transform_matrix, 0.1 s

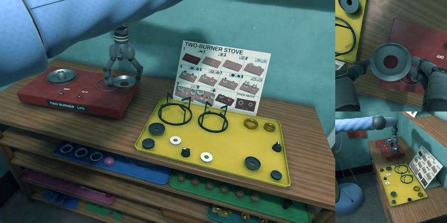R 810 -96 147, -2 1 -100, -31 95 2, 105, tips 0 -66 177, 15 61 178, -15 62 178. Base. Camera 13 -562 677, 75 24 -61, 33 -94 5
matrix: -0.949 -0.314 -0.017 0.810 -0.314 0.949 0.010 -0.096 0.013 0.015 -1.000 0.147; gripper: 0.105; thumb: 0.000 -0.066 0.177; index: 0.015 0.061 0.178; middle: -0.015 0.062 0.178
base: 0.000 0.000 0.000

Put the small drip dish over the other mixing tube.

matrix: -0.952 -0.307 -0.008 0.823 -0.307 0.952 0.008 -0.043 0.006 0.010 -1.000 0.147; gripper: 0.090; thumb: 0.000 -0.060 0.176; index: 0.015 0.057 0.178; middle: -0.015 0.056 0.179
